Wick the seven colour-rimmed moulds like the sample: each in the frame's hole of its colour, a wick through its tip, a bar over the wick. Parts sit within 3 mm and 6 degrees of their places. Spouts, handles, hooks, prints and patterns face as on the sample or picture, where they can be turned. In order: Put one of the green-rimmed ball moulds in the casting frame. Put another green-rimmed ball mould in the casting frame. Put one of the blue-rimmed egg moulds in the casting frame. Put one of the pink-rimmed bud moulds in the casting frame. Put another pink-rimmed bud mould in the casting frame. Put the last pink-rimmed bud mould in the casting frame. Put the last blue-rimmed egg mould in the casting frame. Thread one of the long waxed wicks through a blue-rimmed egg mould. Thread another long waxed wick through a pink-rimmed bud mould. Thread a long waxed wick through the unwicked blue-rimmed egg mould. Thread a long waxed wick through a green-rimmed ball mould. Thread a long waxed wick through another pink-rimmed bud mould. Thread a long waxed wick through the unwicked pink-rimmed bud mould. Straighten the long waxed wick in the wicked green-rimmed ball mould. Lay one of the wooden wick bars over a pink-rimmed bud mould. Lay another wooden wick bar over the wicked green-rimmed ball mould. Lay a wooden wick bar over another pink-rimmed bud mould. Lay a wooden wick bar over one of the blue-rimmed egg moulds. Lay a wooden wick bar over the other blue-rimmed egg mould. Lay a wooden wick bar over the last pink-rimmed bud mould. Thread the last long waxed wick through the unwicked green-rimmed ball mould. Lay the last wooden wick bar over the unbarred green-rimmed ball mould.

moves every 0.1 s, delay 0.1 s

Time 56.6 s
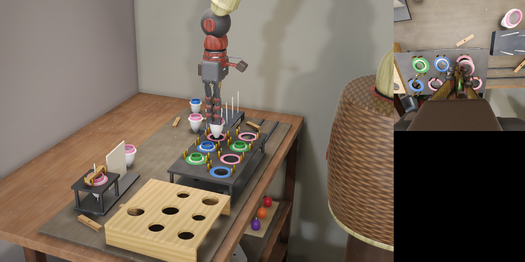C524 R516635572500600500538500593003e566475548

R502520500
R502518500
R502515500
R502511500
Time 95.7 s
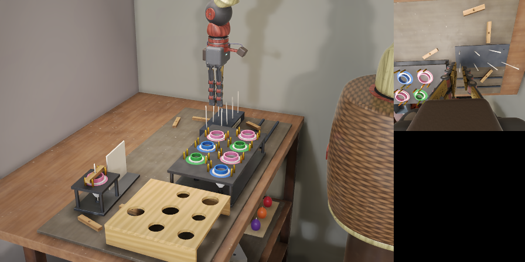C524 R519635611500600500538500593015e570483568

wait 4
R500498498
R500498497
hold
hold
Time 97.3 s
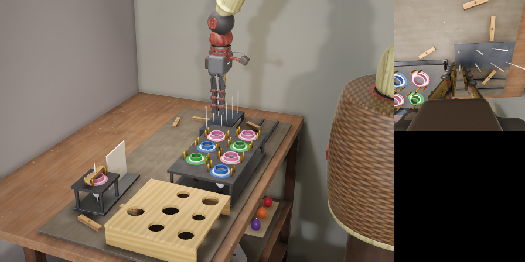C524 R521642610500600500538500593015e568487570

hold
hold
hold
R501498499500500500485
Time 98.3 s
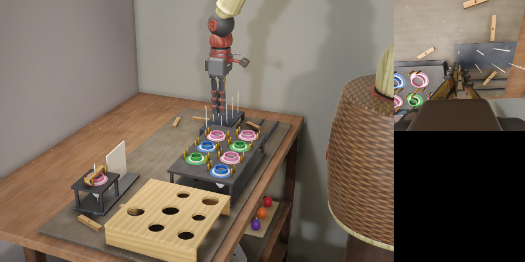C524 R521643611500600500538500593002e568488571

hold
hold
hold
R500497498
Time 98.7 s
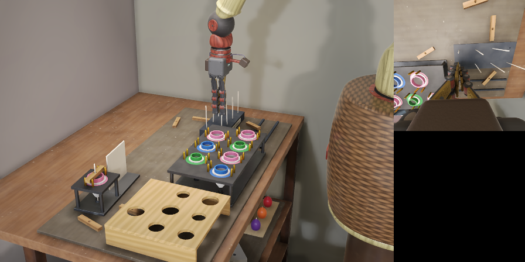C524 R521643611500600500538500593001e568488571

R500491498
R500482497
R501469495
R501460490
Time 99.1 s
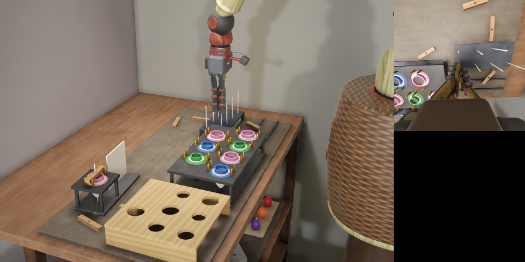C524 R521640611500600500538500593001e569486569

R500457477
R500460464
R499467453
R499473447
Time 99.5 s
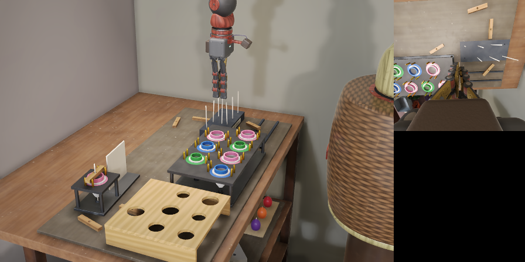C524 R521625602500600500538500593001e574474561

R499482444
R499487443
R500493442
R500495441
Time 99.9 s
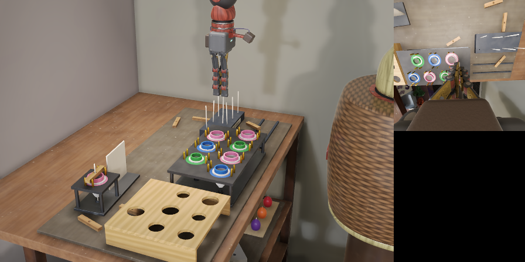C524 R521617581500600501538499592001e578465547

R500497441
R499496442
R500497442
R500497443
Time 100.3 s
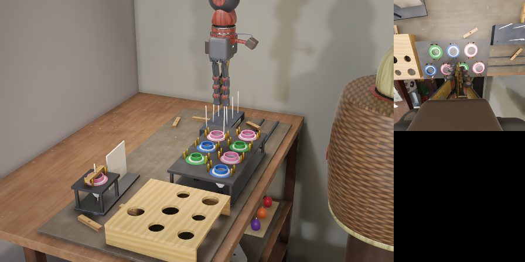C524 R520615557500600501538499592001e579461535

R500499449
R500502458
R501507472
R501509485
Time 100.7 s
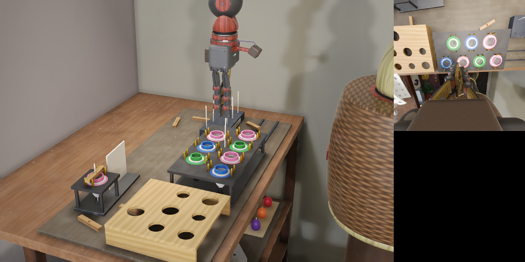C524 R520615536500600501538499593001e580459525

R501507495
hold
hold
R502498500
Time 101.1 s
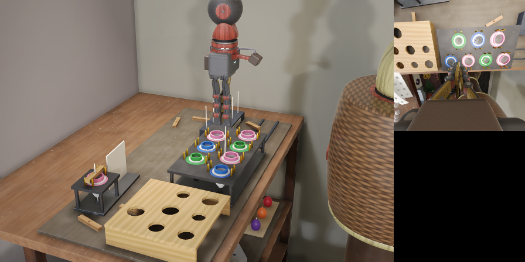C524 R520618532500600500538500592001e578461524

hold
hold
R501499501
R501499502
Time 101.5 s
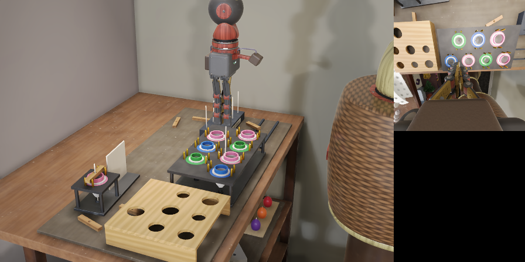C524 R520618532500600500538500593001e578461523

hold
hold
hold
hold
hold
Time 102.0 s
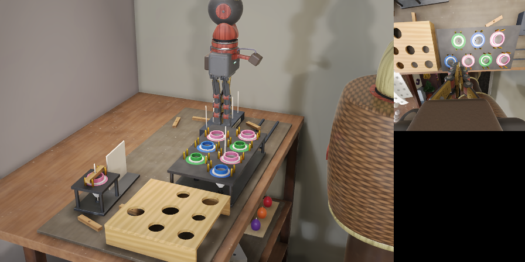C524 R520618532500600500538500593001e578461524

hold
R500500495
R498502489
R495507480
R493512476500500499500
R495521482
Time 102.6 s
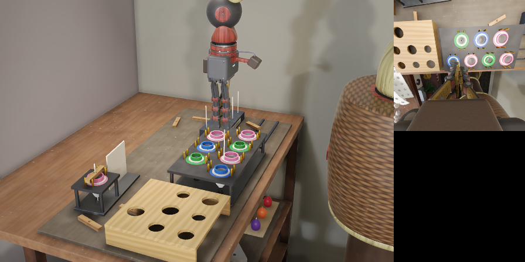C524 R519620528500600500538500593001e576462522

R498528492
R502528499
R502522502
R502516501
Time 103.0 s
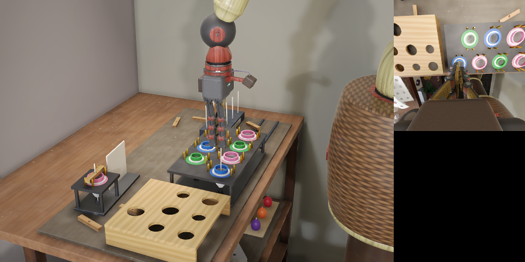C524 R517630522502600500538499593001e567469520

R502514500
R501513500
R501514500
R502514501
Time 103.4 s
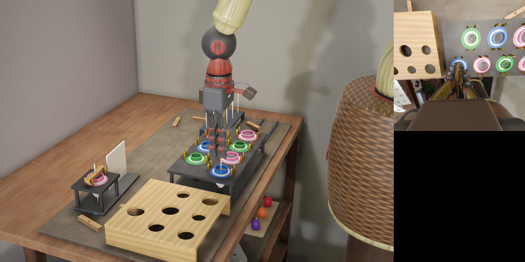C524 R517637522501600500538500593001e563473520

R502512501
R502507501
hold
hold
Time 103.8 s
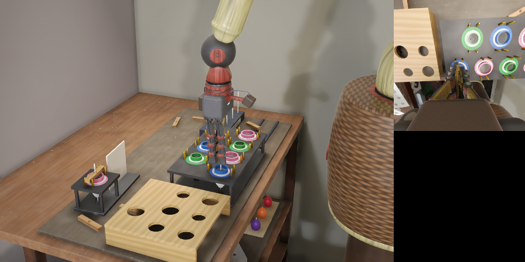C524 R517641523501600500538500593001e561476520

R501498500
hold
hold
hold
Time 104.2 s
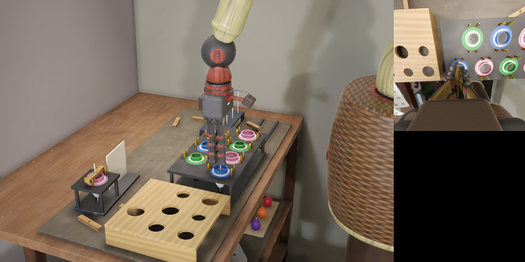C524 R517641522501600500538500593001e561476520

hold
R502498501500500500510
hold
hold
hold
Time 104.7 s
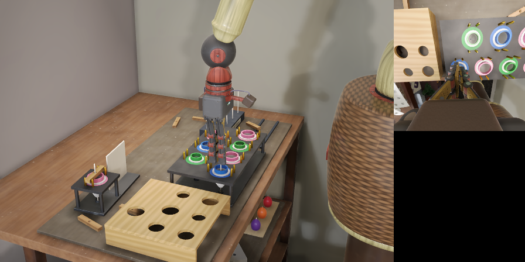C524 R517641523501600500538499593001e561476520

hold
hold
hold
hold
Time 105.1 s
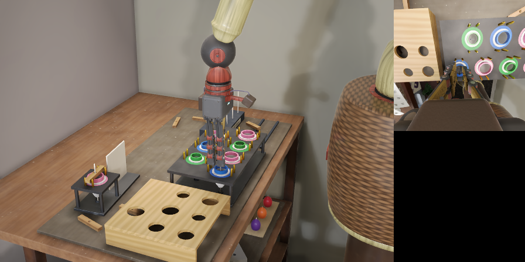C524 R517641523501600500538499593016e561476520

hold
R502493501
R502486502
R501475508
R500470517
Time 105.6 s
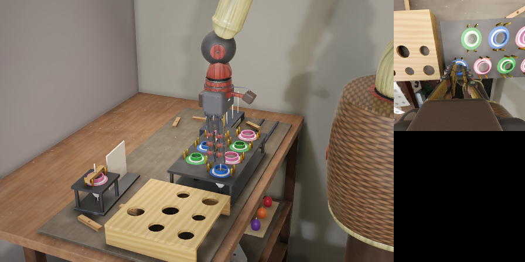C524 R517638523501600500538499593016e562475520

R498477534
R497489549
R495498557500500500500
R494499557
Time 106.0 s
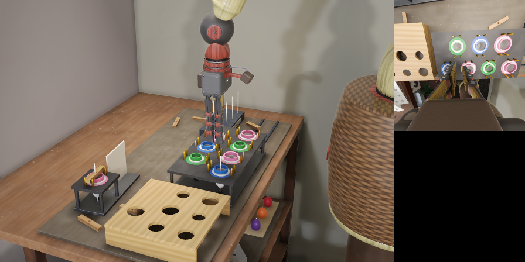C524 R516631538501600500538500593016e567470527

R495499556
R497499556
R496498557
R496499557
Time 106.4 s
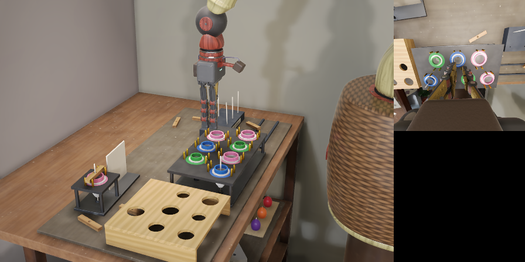C524 R513631561501600499538500593016e566472539

R495499557501500501500
R495499557
R495498557
R495499556
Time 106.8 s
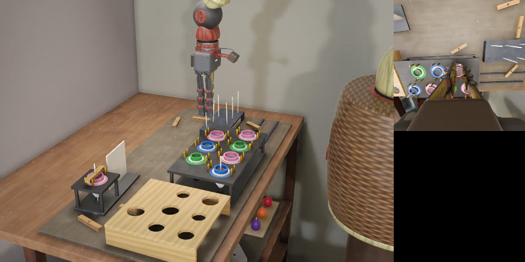C524 R510631584500600499538501592016e566476552

R496499556
R496499554
R496501548
R497504538
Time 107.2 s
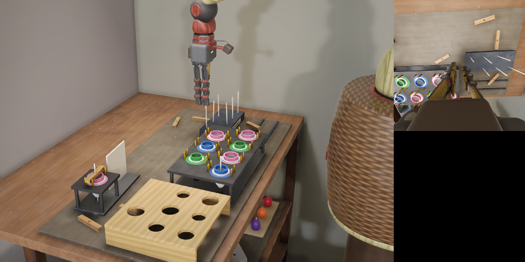C524 R508631606500600499538501593016e565482564

R498507524
R499508512501500501500
R500505502
hold
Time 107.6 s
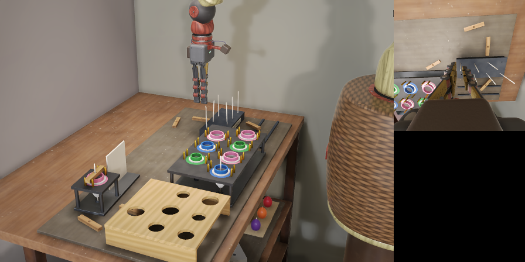C524 R506635616500600499538501593016e564488570

hold
hold
R501499499
hold
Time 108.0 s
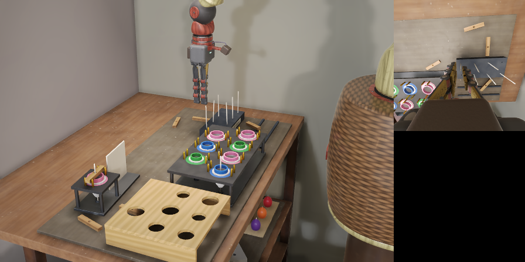C524 R507635616500600500538500593016e564488570

hold
R500498498
hold
hold
hold
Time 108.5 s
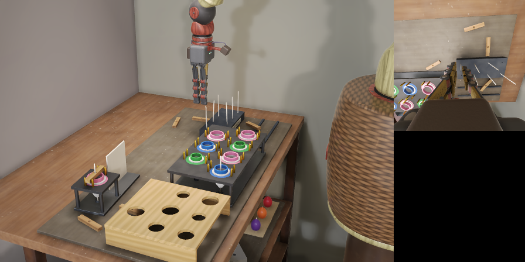C524 R506635616500600500538500593016e564488570

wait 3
R504502499
R506507500
R506514500
R503516500
